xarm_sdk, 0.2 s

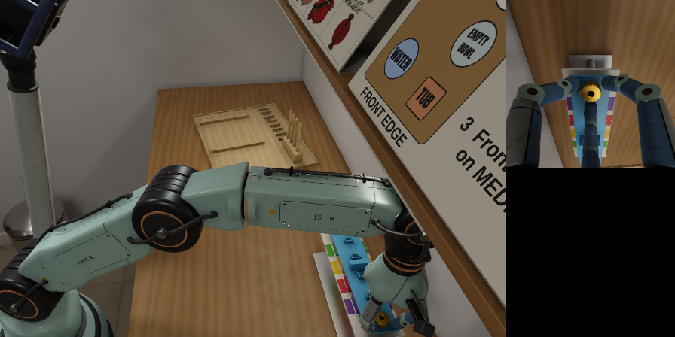R 589 -169 134, 0 0 -100, -87 50 0, 34, tips 0 -25 147, 22 12 146, -21 12 147. Base. Camera 320 -516 756, 10 78 -62, 99 -12 0
arm.set_servo_cartesian([588.7, -168.7, 133.9, -179.9, -0.2, -119.9])
arm.set_gripper_position(201)
arm.move_thumb(0.0, -24.7, 146.7)
arm.move_index(21.8, 12.2, 146.3)
arm.move_middle(-21.3, 12.4, 146.8)
base.move(0.0, 0.0, 0.0)

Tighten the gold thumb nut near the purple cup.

arm.set_servo_cartesian([588.4, -168.6, 134.1, -179.9, -0.2, -120.4])
arm.set_gripper_position(165)
arm.move_thumb(0.0, -19.7, 146.7)
arm.move_index(17.8, 10.2, 146.3)
arm.move_middle(-16.3, 9.4, 146.8)
base.move(0.0, 0.1, 0.0)
